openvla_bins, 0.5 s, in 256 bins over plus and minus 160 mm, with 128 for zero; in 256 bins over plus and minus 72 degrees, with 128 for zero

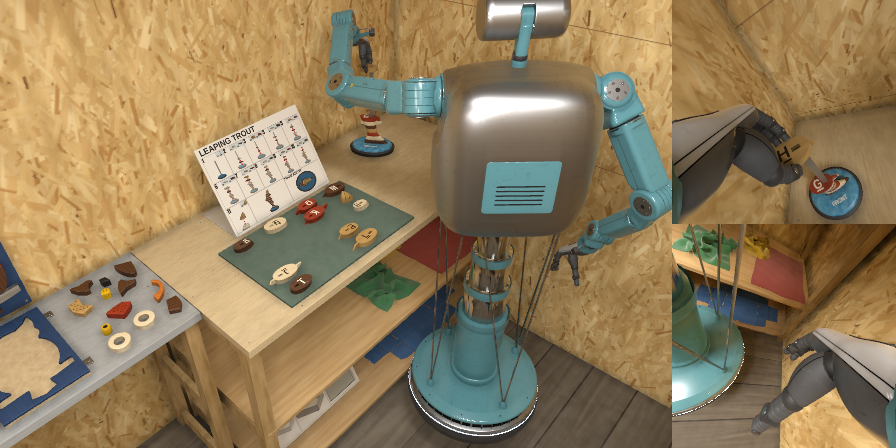R 774 172 1878, 0 93 37, -28 -35 89, 96, tips 15 -12 123, 21 106 124, 4 106 125. L 111 -564 1984, 25 80 55, -22 60 -77, 36, tips 15 -22 124, 21 -73 125, 4 -74 125. Base. Camera 1950, -5 -79 -61

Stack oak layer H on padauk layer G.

128 128 128 128 128 128 255 128 128 128 128 128 128 128 128 128 130 161 154 128 129 126 57 128 128 128 128 128 128 128 128 128 128 128 128
